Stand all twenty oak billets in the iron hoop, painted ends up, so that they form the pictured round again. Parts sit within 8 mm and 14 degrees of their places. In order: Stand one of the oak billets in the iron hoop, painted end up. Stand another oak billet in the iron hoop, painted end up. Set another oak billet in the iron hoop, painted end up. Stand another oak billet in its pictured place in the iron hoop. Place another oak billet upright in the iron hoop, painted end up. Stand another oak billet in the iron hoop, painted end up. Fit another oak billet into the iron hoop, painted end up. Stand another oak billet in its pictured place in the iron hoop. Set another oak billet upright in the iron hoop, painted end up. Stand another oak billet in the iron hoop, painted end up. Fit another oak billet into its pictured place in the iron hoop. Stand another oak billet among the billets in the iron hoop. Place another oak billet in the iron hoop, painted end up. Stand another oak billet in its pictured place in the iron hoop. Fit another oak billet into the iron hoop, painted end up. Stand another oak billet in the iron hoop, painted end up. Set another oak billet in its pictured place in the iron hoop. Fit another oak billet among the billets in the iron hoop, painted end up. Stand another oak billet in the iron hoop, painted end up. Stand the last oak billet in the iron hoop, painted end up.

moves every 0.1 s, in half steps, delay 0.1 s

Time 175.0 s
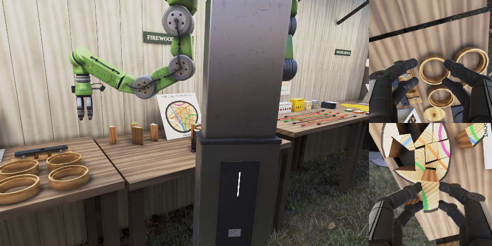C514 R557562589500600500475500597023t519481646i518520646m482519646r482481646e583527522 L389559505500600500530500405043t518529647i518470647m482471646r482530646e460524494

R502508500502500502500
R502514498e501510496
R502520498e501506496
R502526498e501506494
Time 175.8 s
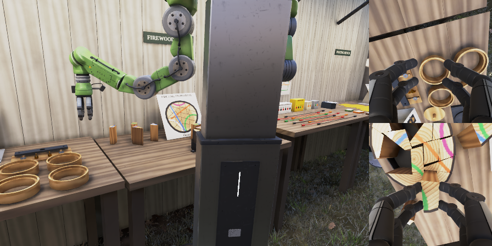C514 R557575589499600500475499597023t519481646i518520646m482519646r482481646e584533520 L389559505500600500530500405043t518529647i518470647m482471646r482530646e460524494

R502548498
R502540498
R502532498
R500526498
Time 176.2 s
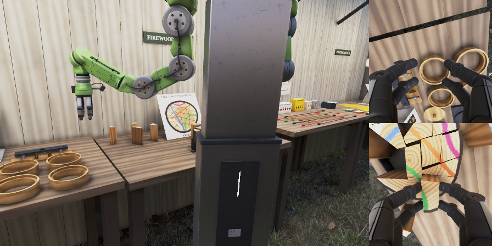C514 R557584589499600500475500597023t519481646i518520646m482519646r482481646e584536518 L389559505500600500530500405043t518529647i518470647m482471646r482530646e460524494

R500524498
R502518498
R502508498t500511496i500484494m500484494r500515494
Rt500504499i500495499m500495499r500505499
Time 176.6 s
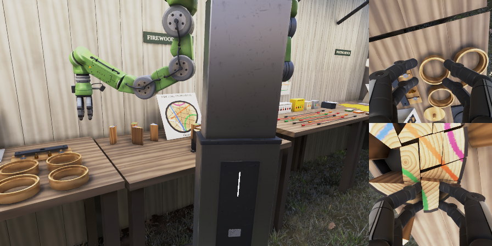C514 R556588589499600500475499597023t519481646i518520646m482519646r482481646e584538518 L389559505500600500530500405043t518529647i518470647m482471646r482530646e460524494

Rt500499500i500501500m500501500r500499500
R502498498t500499500i500501500m500501500r500499500
Rt500498500i500501500m500501500r500499500
Rt500498500i500502500m500502500r500498500
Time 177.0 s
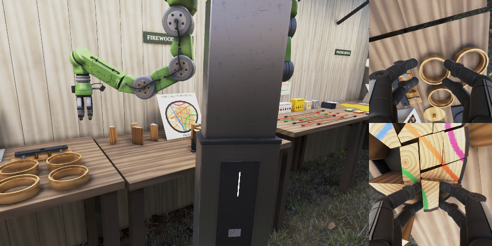C514 R556588589499600501475499597027t519479646i518522646m482521647r482479646e584538518 L389559505500600500530500405043t518529647i518470647m482471646r482530646e460524494

Rt500497500m500504500r500496500
hold
Rt500498500i500502500
hold
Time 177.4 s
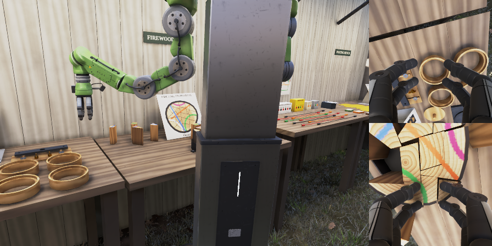C514 R556588589499600501475499597033t519476647i518525646m482525647r482476646e584538518 L389559505500600500530500405043t518529647i518470647m482471646r482530646e460524494

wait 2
R504482500500502500500 L505504505500502500500t500501500i500499500m500499500
R508458501 L510512515500506500500
R525420507500508500500e499490506 L523526537500512500500e521508509
R548388516500514500500e499492512 L536538564500520500500e534506514
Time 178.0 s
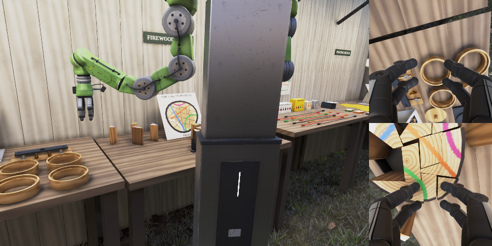C514 R558582590499600501476499597034t519475647i518525646m482525647r482476646e585536519 L390562508500600500527500404044t518530647i518470647m482470646r482530646e462526495

R580388528498524500500 L547544589500530500500
R609406537498534500500 L555548604500534502500
R627446533498538498500 L558546610502536502500
R636480526498540498500 L558546610502538500500
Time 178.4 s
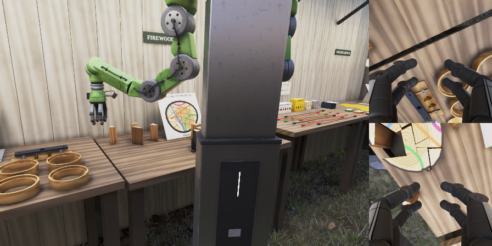C514 R577560596499600501497499600034t519475647i518525646m482525647r482475646e589526525 L400572529500600500505500400045t518530647i518469647m482470646r482530646e470531500

R639496515500540498500 L556538610502538500500e516508528
R638498507500538498500 L556528612502538500500
R638500495500538498500 L556514612502536500500
R639500483500538498500 L558504612502534500500
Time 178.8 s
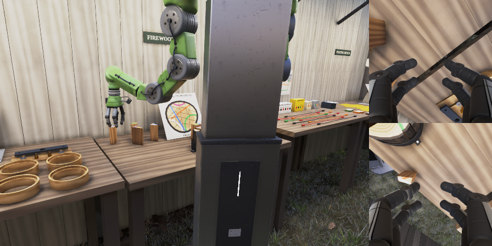C514 R606559599499600500526500597034t519475647i518525646m482525647r482475646e598524528 L413580553500600499476499403045t518530647i518469647m482470646r482530646e472532508

R637500469500538498500 L556498610502534500500
R634500459500538498500 L555498606502532500500
R626500446500538498500 L548506595502528500500
R623500436500538498500 L538516576502522500500
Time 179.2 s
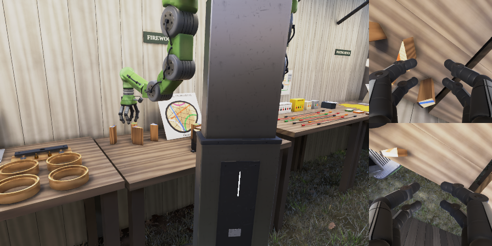C514 R636559593499600500552500585034t519475647i518525646m482525647r482475646e607524527 L425581578500600499453499412045t518530647i518469647m482470646r482530646e472530519

R618500425500538498500 L524520547502514500500
R611500416500538498500 L511516523
R603500407498538498500 L503508508
R597498403498538498500
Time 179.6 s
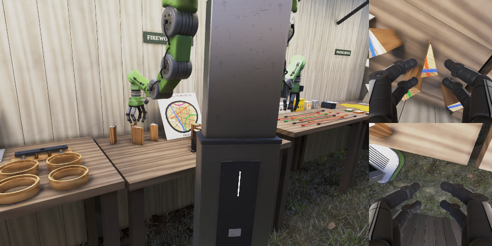C514 R661559576499600501575500567034t519475647i518525646m482525647r482475646e614524521 L430585587500600499446499416045t518530647i518469647m482470646r482530646e472529523

R583500409500534498500
R567500421500528498500
R542500446498520498500
R519500472498510498500
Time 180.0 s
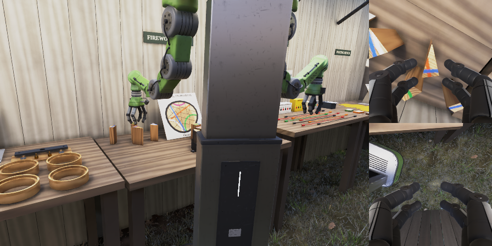C514 R678559558499600501588500547034t519475647i518525646m482525647r482475646e619524517 L430585587500600500446500416045t518530647i518469647m482470646r482530646e472530523

R507498489 L498500498
R501498496
hold
hold
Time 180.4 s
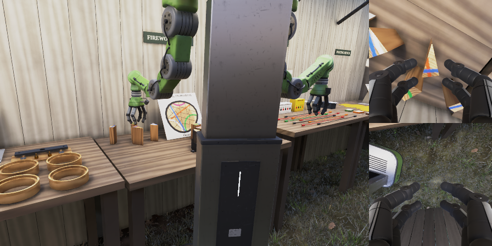C514 R679559556500600500589500545034t519475647i518525646m482525647r482475646e619525516 L430585587500600500446500416045t518530647i518469647m482470646r482530646e472530523

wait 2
R498498498 L498498498
R496498499
hold
Re491460495
